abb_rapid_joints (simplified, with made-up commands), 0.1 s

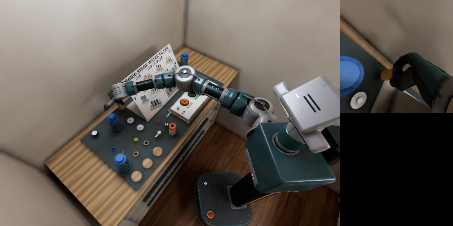R joints 89 42 -101 49 59 -65 53, 706 -460 114, -15 -18 -97, 77 -64 0, 32, tips 15 22 124, 24 70 126, 6 69 125, -10 40 61, -21 39 55. Torso joints 671. Base. Camera 429 215 954, -2 -57 -82, -100 5 0
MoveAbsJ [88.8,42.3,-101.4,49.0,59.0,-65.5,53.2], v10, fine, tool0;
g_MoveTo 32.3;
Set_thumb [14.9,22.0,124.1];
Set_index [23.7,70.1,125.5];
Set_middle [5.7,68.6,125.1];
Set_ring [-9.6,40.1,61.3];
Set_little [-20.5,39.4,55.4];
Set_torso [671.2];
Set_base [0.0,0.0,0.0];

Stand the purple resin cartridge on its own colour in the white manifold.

MoveAbsJ [93.8,43.2,-99.7,50.4,59.7,-70.7,49.7], v300, fine, tool0;
g_MoveTo 17.4;
Set_thumb [17.4,44.1,118.6];
Set_index [22.7,58.1,122.5];
Set_middle [5.8,59.1,122.1];
Set_ring [-9.7,40.0,59.3];
Set_little [-20.6,39.3,54.1];
Set_base [-0.1,-0.1,0.0];
